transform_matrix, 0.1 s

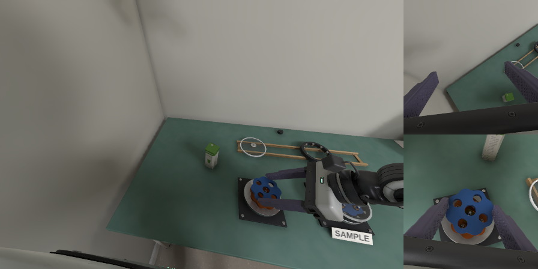R 368 -164 96, 24 58 -78, 92 -38 0, 85. L 586 183 602, 57 -31 -76, -48 -88 0, 128. Base. Camera 151 13 517, 71 11 -70, 16 -99 0
right matrix: 0.294 0.925 0.241 0.368 0.723 -0.380 0.577 -0.164 0.625 0.005 -0.780 0.096; gripper: 0.085
left matrix: 0.666 -0.477 0.573 0.586 -0.362 -0.879 -0.311 0.183 0.652 0.000 -0.758 0.602; gripper: 0.128
base: 0.000 0.000 0.000

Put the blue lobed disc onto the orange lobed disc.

right matrix: 0.294 0.925 0.242 0.367 0.723 -0.381 0.577 -0.163 0.626 0.005 -0.780 0.082; gripper: 0.075
left matrix: 0.666 -0.477 0.573 0.587 -0.362 -0.879 -0.311 0.183 0.652 0.000 -0.758 0.602
